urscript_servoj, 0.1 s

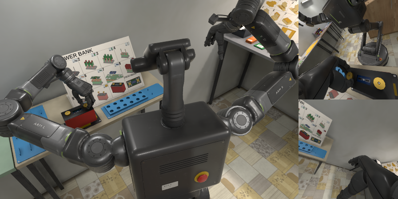R joints 136 68 -68 116 -80 110 -130, 361 -298 339, 0 0 -100, 100 0 0, 96, tips 15 -12 123, 21 106 124, 4 106 125, -13 107 122, -28 104 102. L joints 116 59 -103 89 136 -93 -92, 440 282 103, 0 0 -100, 55 84 0, 16, tips 15 -31 124, 23 -63 125, 6 -61 125, -10 -43 56, -22 -42 51. Torso joints 189. Base. Camera -308 160 761, 71 -18 -67, -27 -96 -2
servoj([2.3732, 1.1813, -1.1819, 2.0289, -1.3884, 1.9183, -2.2608]) # right
rq_move(0) # right
set_thumb([0.015, -0.012, 0.123]) # right
set_index([0.021, 0.106, 0.124]) # right
set_middle([0.004, 0.106, 0.125]) # right
set_ring([-0.013, 0.107, 0.122]) # right
set_little([-0.028, 0.104, 0.102]) # right
servoj([2.0168, 1.0235, -1.8032, 1.5534, 2.3661, -1.6252, -1.6102]) # left
rq_move(213) # left
set_thumb([0.015, -0.031, 0.124]) # left
set_index([0.023, -0.063, 0.125]) # left
set_middle([0.006, -0.061, 0.125]) # left
set_ring([-0.010, -0.043, 0.056]) # left
set_little([-0.022, -0.042, 0.051]) # left
set_torso([0.189])
set_base([0.000, 0.000, 0.0000])

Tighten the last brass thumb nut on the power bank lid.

servoj([2.3710, 1.1844, -1.1824, 2.0335, -1.3877, 1.9160, -2.2593]) # right
servoj([2.0145, 0.9278, -1.8239, 1.4903, 2.3576, -1.7765, -1.8533]) # left
rq_move(250) # left
set_thumb([0.015, -0.035, 0.123]) # left
set_index([0.024, -0.061, 0.124]) # left
set_middle([0.006, -0.059, 0.125]) # left
set_little([-0.021, -0.042, 0.051]) # left
set_torso([0.190])
set_base([0.000, 0.000, 0.0001])
